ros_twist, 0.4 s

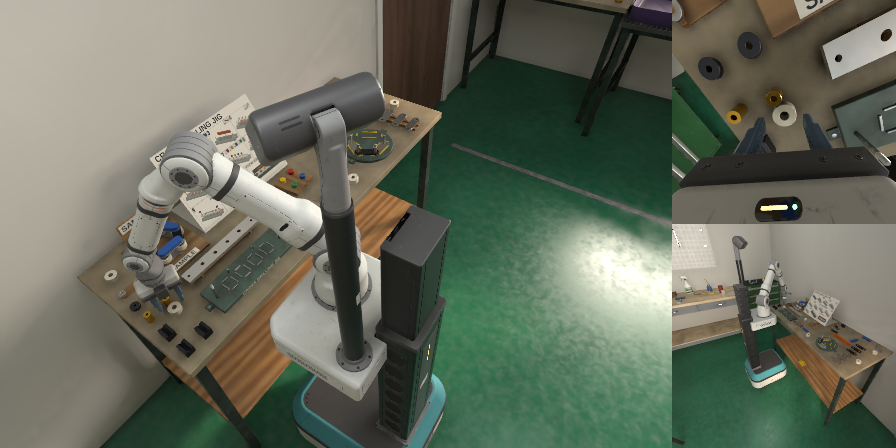R 481 273 49, 1 0 -100, -40 -92 -1, 54. Base. Camera -383 530 1136, 42 -51 -75, -82 -56 -8

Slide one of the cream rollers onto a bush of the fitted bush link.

twist: {linear: {x: -0.002, y: -0.001, z: -0.066}, angular: {x: 0.00, y: 0.00, z: 0.00}}
gripper: {position: 0.054}
cmd_vel: {linear: {x: 0.000, y: 0.000}, angular: {z: 0.000}}
